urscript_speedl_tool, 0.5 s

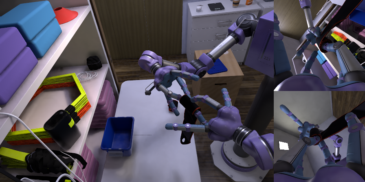R 119 593 537, 53 23 -82, 80 20 57, 2, tips 0 -10 181, 116 0 177, 1 11 183, -121 0 175. L 144 563 466, -54 14 83, 4 99 -14, 24, tips 0 22 179, 146 0 157, 0 -22 179, -147 0 157. Camera 1140, -10 69 71, 99 15 0

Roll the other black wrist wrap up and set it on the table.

speedl(in_tool([0.000, 0.000, 0.000, 0.00, 0.00, 0.00]), a=5) # right
rq_move(255) # right
set_thumb([0.000, 0.000, 0.000]) # right
set_index([0.000, 0.000, 0.000]) # right
set_middle([0.000, 0.000, 0.000]) # right
set_ring([0.000, 0.000, 0.000]) # right
speedl(in_tool([0.039, 0.019, 0.001, -0.13, 0.09, 1.97]), a=5) # left
rq_move(223) # left
set_thumb([0.000, 0.000, 0.000]) # left
set_index([0.000, 0.000, 0.000]) # left
set_middle([0.000, 0.000, 0.000]) # left
set_ring([0.000, 0.000, 0.000]) # left
